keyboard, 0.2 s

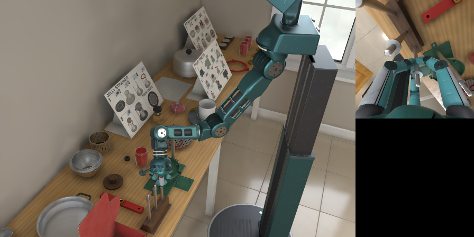R -66 1179 1058, 1 100 0, -9 0 100, 4, tips 0 -7 151, 11 6 152, -10 6 152. Base. Camera 2144, 0 61 79, 100 0 0

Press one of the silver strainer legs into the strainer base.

> r5 z16 thumb 0 -1 1
